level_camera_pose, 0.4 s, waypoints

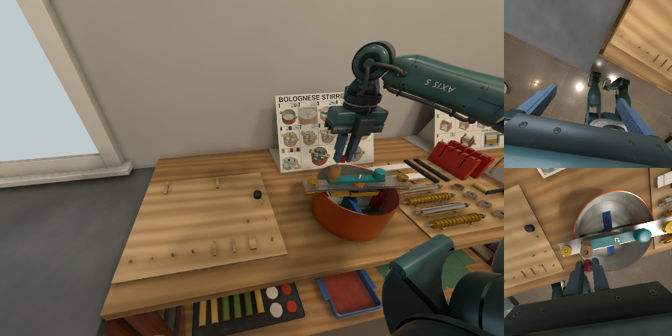R 225 259 404, 0 100 -1, 100 0 7, 17. L -333 169 50, 0 100 0, 91 0 41, 110. Base. Head -24 36. Camera 480, 0 59 81, 100 0 0
R556565351500600499600500507017 L417542263500600500591500541110 B500500500 E500500

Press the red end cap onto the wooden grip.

R556566353501600499600500507008 E499500
